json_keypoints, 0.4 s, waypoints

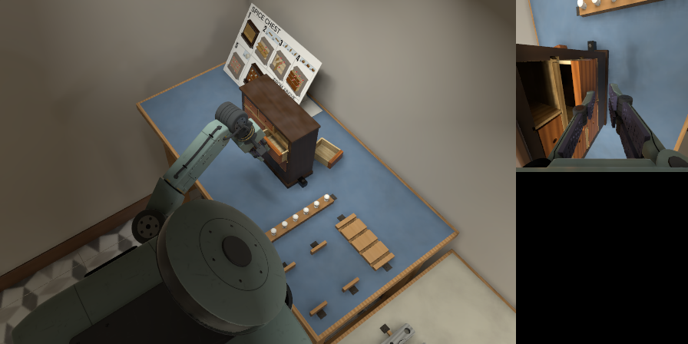R 532 437 172, 42 0 -91, -91 0 -42, 22. Base. Camera -3 -302 1339, 33 47 -82, 82 -58 0
{"arm": {"points": [481.6, 436.8, 280.8, 551.0, 437.3, 180.6, 512.4, 437.3, 162.9]}, "base": [0.0, 0.0, 0.000]}

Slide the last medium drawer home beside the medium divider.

{"arm": {"points": [519.1, 437.5, 279.8, 588.2, 438.2, 179.4, 549.6, 438.1, 161.8]}, "base": [-0.1, 0.2, 0.000]}
